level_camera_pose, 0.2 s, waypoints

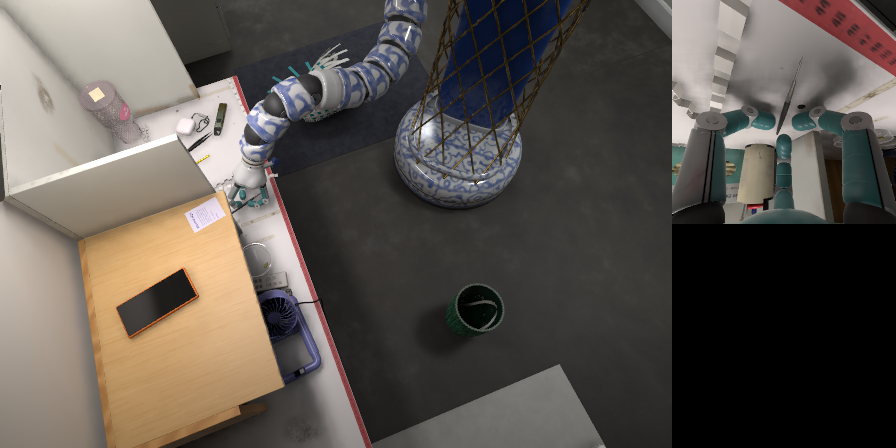R -306 1057 501, -34 86 -37, 34 -25 -91, 21, tips 0 -19 133, 16 9 132, -16 9 132. Camera 1821, -4 92 38, 100 4 0
R423764375466586463534475409021t500500500i500500500m500500500

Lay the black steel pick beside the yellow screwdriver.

R424766375466587463534475409022t500500501i499500499
